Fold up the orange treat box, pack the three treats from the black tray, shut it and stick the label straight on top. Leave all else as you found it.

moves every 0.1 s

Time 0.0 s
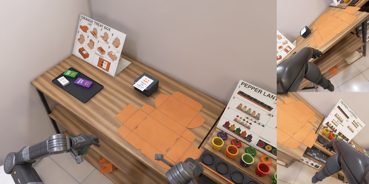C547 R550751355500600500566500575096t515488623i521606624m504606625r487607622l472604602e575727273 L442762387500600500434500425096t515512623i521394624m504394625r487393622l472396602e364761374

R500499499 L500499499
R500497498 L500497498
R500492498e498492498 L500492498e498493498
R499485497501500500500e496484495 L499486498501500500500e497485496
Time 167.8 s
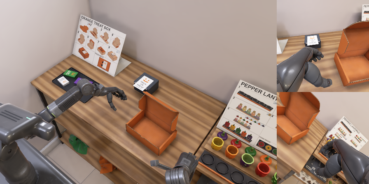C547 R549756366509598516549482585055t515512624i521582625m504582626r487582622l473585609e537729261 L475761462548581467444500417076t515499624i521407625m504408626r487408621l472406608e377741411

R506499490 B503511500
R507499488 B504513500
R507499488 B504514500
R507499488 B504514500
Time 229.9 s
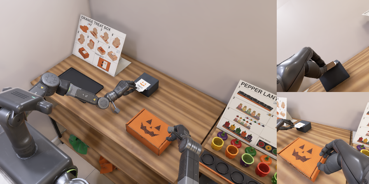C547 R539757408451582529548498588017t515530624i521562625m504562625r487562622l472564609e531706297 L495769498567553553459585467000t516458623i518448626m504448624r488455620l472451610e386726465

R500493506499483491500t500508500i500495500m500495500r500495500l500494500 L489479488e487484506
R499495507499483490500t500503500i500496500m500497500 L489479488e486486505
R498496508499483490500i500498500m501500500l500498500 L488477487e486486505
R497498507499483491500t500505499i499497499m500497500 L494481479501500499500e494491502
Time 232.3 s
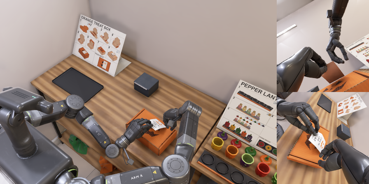C547 R541761422505599491439510578006t515536624i521558625m504558625r487558622l472560609e532704336 L516761422574531559476595480000t516458623i520448626m504448624r488454620l472451610e418742441

L496520495500493500500e498530481
L495518496e494525487
L494518495e491524489
L494516495e491522490
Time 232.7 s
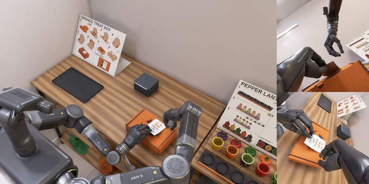C547 R541761422505599491439510578006t515536624i521558625m504558625r487558622l472560609e532704336 L514769421572531562477595479000t516458623i520448626m504448624r488454620l472451610e415753434

L496510497e495514493
L498503499
hold
hold
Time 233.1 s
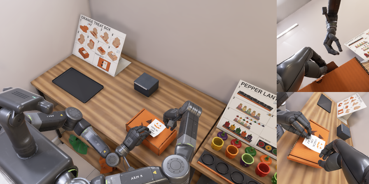C547 R541761422505599491439510578006t515536624i521558625m504558625r487558622l472560609e532704336 L513771420572531562477595480000t516458623i520448626m504448624r488454620l472451610e413757433

R487500511
R475501522e496497518
R469503528
R471506526500499499500
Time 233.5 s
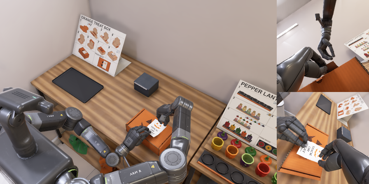C547 R532762431505599491439510578006t515536624i521558625m504558625r487558622l472560609e530703342 L513771420572531562477595479000t516458623i520448626m504448624r488454620l472451610e413757433

R480518517
R490528508
R497525501
R498514500
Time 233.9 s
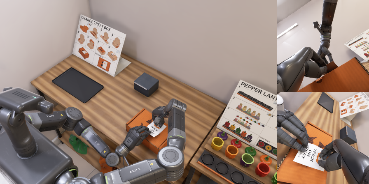C547 R528772434505599490438511578006t515536624i521558625m504558625r487558622l472560609e529708347 L513771420572531562477595479000t516458623i520448626m504448624r488454620l472451610e414757433

R499509500e499502502
R499509500
Ri500502501
R500507498i500503502m500503502
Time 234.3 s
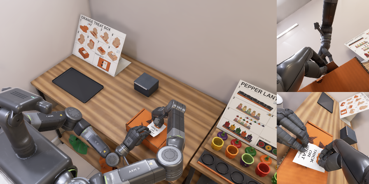C547 R527773434505600492438510578003t515536624i521554624m504555624r487558622l472560609e529709348 L513771420572531562477595480000t516458623i520448626m504448624r488454620l472451610e414757433

hold
Ri500505503m500504503
Rm500505503 Lt500487495i500511496
Ri500507502 L499498500t500495499i500504499m500501500
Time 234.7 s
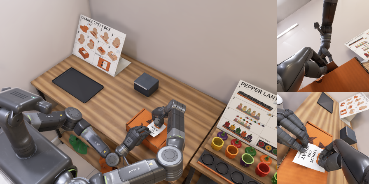C547 R527773434505600492438510578003t515536625i521554625m504555625r487558622l472560609e529709347 L513771420572531562477595480000t516458623i520448626m504448624r488454620l472451610e414757433

Ri500508502m500506502 L500496500t500501500i500499500m500499500r500499500l500499500e498505499
L500495501t500501500m500499500r500498500l500498500e496507498
Ri500509502m499506503 L500496501t500502499i500497500m500498499r500497500l500497500e496506498
Ri501509502m499506503 L500496502t501501499i500492501m500497500r500497500l500497500e497505498
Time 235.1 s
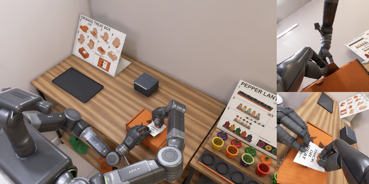C547 R528773434505600492438510578005t515536625i521555625m504556625r487558622l472560609e529709347 L514769420572531562477595479000t516462624i520449626m504446624r488452620l473449610e412759432

L500497502t500504499i499490500m500494500r500492500l500493500e497506498
Ri501509502 L500496501t500508500i500486500m500493501r500487501l499490500e497505498
Ri501509503m499506503 L500496501t499510501i501492499m500494501r500488501l499490500e497504498
Ri501509503 Lt499508501i502496499l500494500e498503498
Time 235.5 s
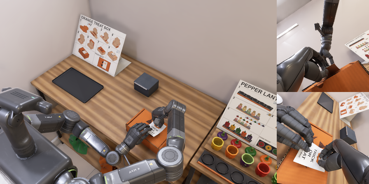C547 R528773434505600492438510578005t515536624i521556625m504557625r487558622l472560609e529709347 L514768420572531562477595479018t516470624i520437626m504439625r488439621l472439610e411761431

Ri501509503m500507504 L499499501t499506500l501495500
Ri501510502 Lt499503500m500499500
hold
Lt499500500
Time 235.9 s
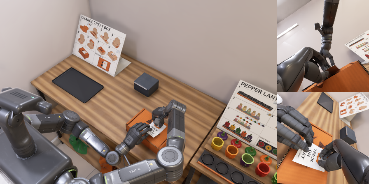C547 R528773434505600492438510578006t515536624i521558625m504557625r487558622l472560609e529709347 L514768420572531562477595480022t516474624i521437625m504438625r488437621l473435610e410761431

Lt499499500
L499499502t498498500
Lt498498500
Ri500508503 Lt498498501
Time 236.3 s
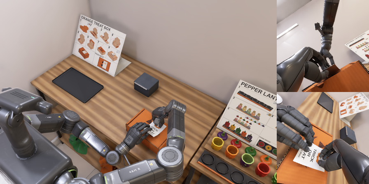C547 R528773434505600492438510578006t515536624i521558625m504557625r487558622l472560609e529709347 L514768421572531562477595480020t516472624i521437625m504438625r488437621l473435610e410761431

Lt498498501
Rm499507504
Rm499507503 Lt498498500
L495499497
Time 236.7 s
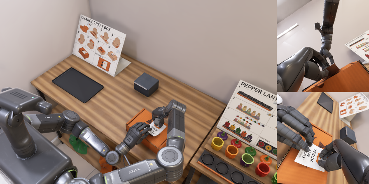C547 R528773434505600492438509578006t515536624i521557626m504557626r487558622l472560609e529709347 L514768421572531562477595480018t516470625i521437625m504438625r488437621l473435610e410761431

L488498488t498499499e492512495
L483497482e487519490
Rm500508503 L481497480t501499499e486521488
L477495492498500502500t501500500e481515499
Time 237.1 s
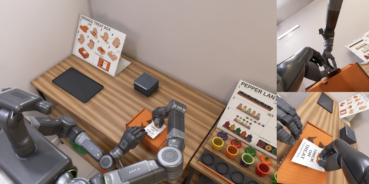C547 R528773434505600492438509578006t515536624i521557626m504557625r487558622l472560609e529709347 L506767413572532562476595479017t514469624i521437625m504437625r488437621l473435610e405767429

L472494513494501507500e473505517
L469492530491501511500e466496531
Ri501508501 L469492537490502512500e465490534
R499507499 L474493539490502512500e467486533
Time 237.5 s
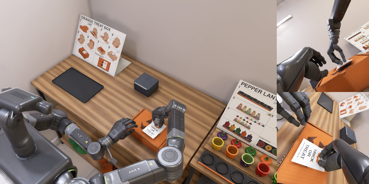C547 R528773434505600492438510578006t515536624i521557625m504558625r487558622l472560609e529709347 L493765425566550555461586468017t515469624i521437625m504437625r488437621l473435610e392767439

R499501499 L480493542490501512500e471482531
R499496498m500507503 L484492545490501512500e473478530
R499491499 L485491546490502512500e473475529
R494489494i500498500 L487493534492502509500e479479521
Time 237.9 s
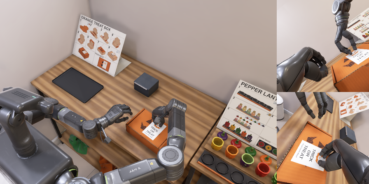C547 R528771434505599491438510578013t515536624i522565627m504564628r487558622l472560609e529708347 L487762444557569545446573457017t515469624i521437625m504437625r488437621l473435610e380758452

R485490485i499493499m500497499 L492495515
R484495483m500494498 L497498502
R492497490i500495499m500494498
Ri500498499m500496498 L500500500
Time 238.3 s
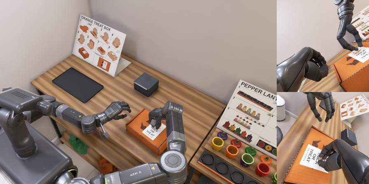C547 R523769429506599491438511578007t515536624i521558626m504558626r487558622l472560609e531705341 L486762445556570544445571456017t515469624i521437625m504437625r488437621l473435610e377755455

hold
hold
hold
R498499499
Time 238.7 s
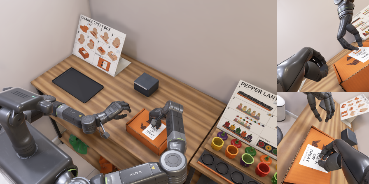C547 R523769429505599491438511578006t515536625i521557625m504557625r487558622l472560609e531706341 L486762446556570544445571456017t515469624i521437625m504437625r488437621l473435610e377755455

L499500498500500501500
L499500498
hold
hold
R496502497
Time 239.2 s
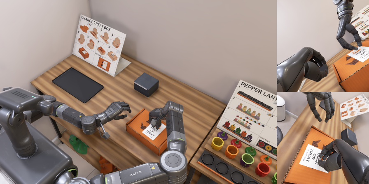C547 R523769429505599491438511578006t515536625i521557625m504557625r487558622l472560609e531706341 L486762445555571544444571456017t515469624i521437625m504437625r488437621l473435610e377755455

R493506494
R495508495500501500500
R498508498
R499509500
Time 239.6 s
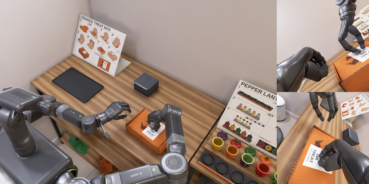C547 R522772427505599491439511578006t515536625i521557625m504557625r487558622l472560609e531707339 L486762445555571544444571456017t515469624i521437625m504437625r488437621l473435610e377755455

R499508500
R499502500m500501501
R500496499i500502501m500502501
R500491499m500503501e500494500
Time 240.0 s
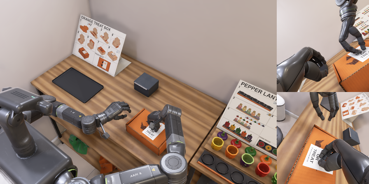C547 R522773428505599491439510578005t515536625i521557625m504556625r487558622l472560609e531708340 L485762445555571544444570456017t515469624i521437625m504437625r488437621l473435610e377755455

R497487497e500490498
R486492486m500501500 L498498499
R477499476m500499500
R482506480m500499500
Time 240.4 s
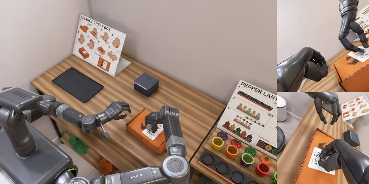C547 R517771422505599491439511578007t515536625i521558625m504558625r487558622l472560609e532704334 L485762445555571544444570456017t515469624i521437625m504437625r488437621l473435610e377755454

R493508492
R499511500
R499510501
R499507500
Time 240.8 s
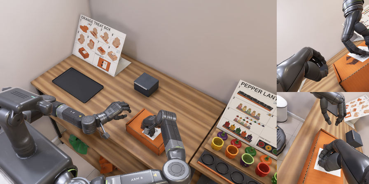C547 R515774421505599491439510578004t515536624i521555624m504555624r487558622l472560609e533706333 L485762445555571544444570456017t515469624i521437625m504437625r488437621l473435610e377755454

R500506498m500503501
R501502498i500504502
R501498498i500505502m500504502
R500494498
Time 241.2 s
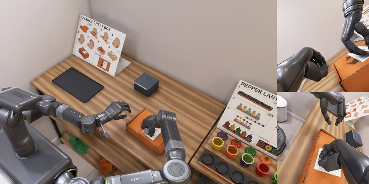C547 R515773421505599491439510578005t515536625i521556625m504557625r487558622l472560609e533706333 L485762445555571544444570456017t515469624i521437625m504437625r488437621l473435610e377755454

R499491499i501504501m500502502
R499492500i500501500m499500500
Ri500499499m500499499
Ri500498499
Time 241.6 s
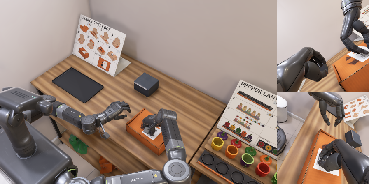C547 R516771420505599491439511578007t515536624i521558625m504558625r487558622l472560609e533705332 L485762445555571544444571456017t515469624i521437625m504437625r488437621l473435610e377755454

hold
R500495499t500497500i500502500m500503500r500503500l500503500e500496499 L498499502t500503500i500497500m500497500r500496500l500497500
R504479495503502502500t500491500i500508500m500508500r500508500l500508500e501490488 L496495511t500509500i500492500m500491500r500491500l500491500
R510463489507505504500t500486500i500514500m500513500r500512500l500509500 L493492518t500514500i500487500m500486500r500486500l500486500
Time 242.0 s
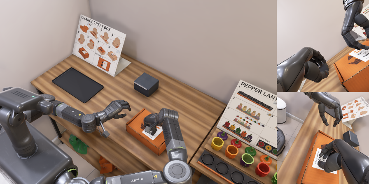C547 R517766419503600494440507580017t515531625i521562625m504563625r487563622l472565609e533703330 L485761448555571543444570456028t515475624i521432625m504432625r488431621l473429610e376754455

R522465477509506505500t500483500i500517500m500514500r500515500l499515500 L494492514t500516500i500484500m500484500r500485500l500485500
R533478467508506505500t500483500i500517500m500516500r500517500l500516500 Lr500489500l500489499
R539486463508505504500m500512500r500512500l500514500 L499499500
R540488462508506505500e496508456
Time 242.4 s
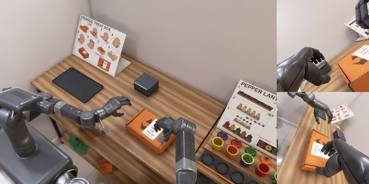C547 R531756406496600507447492585053t515513625i521581625m504581625r487581622l472583610e533705311 L484760451555571543444570456055t514488624i521418625m504418625r488418621l473416609e373753457

R539488463508506505500e494506461
R536488466507505504500e494505469
R522492479504503502500
R506497492
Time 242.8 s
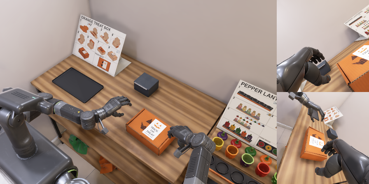C547 R544753395492598516453482587055t515512625i521582625m504582625r487582622l472585610e531707298 L484760451555571544444571456055t514488624i521418625m504418625r488418621l473415609e373753457

hold
R498499501
R499499501500500500500
hold
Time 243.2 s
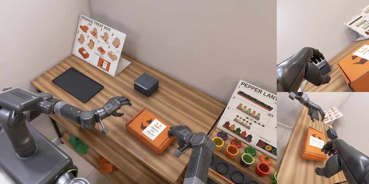C547 R544753395492598515453483587055t515512625i521582625m504582625r487582622l472585610e531707298 L484760451555571544444570456055t514488624i521418625m504418625r488418621l473415609e373753457

hold
hold
L499499500
hold
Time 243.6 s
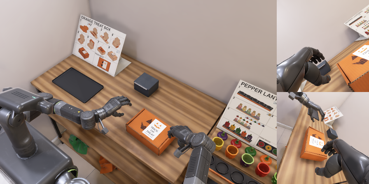C547 R544753395492598515453483587055t515512625i521582625m504582625r487582622l472585610e531707298 L484760451555571544444570456055t514488624i521418625m504418625r488418621l473415609e373753457

hold
hold
hold
hold
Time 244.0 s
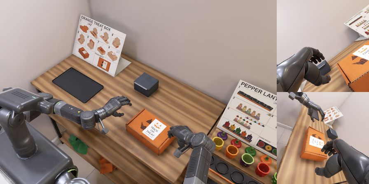C547 R544753395492598515453483587055t515512625i521582625m504582625r487582622l472585610e531707298 L484760451555571544444570456055t514488624i521418625m504418625r488418621l473415609e373753457

done
